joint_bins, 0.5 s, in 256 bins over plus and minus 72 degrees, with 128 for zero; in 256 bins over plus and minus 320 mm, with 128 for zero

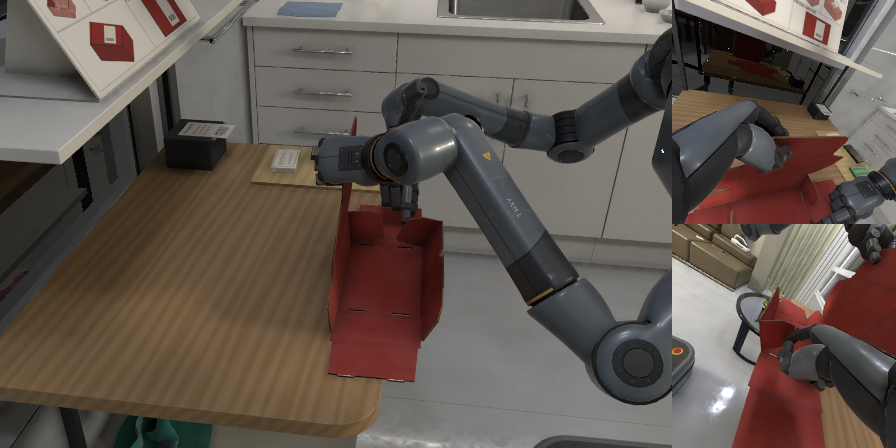R joints 22 34 -9 98 82 -91 -50, 533 -176 817, -9 17 -98, 15 98 16, 0, tips 35 77 95, 30 111 120, 6 40 65, -13 37 59. L joints 34 31 -18 112 54 -65 66, 623 32 1026, -2 -82 -57, -100 0 4, 0, tips 18 -44 121, 24 -57 124, 6 -59 124, -14 -60 121. Torso joints 586. Base. Camera 530 997 1487, 10 -85 -51, -99 -12 1

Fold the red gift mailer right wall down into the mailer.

99 127 147 143 127 148 123 0 128 128 128 128 128 128 128 128 128 128 128 128 128 128 128 128 128 128 128 0 128 128 128 128 128 128 128 128 128 128 128 128 128 128 128 128
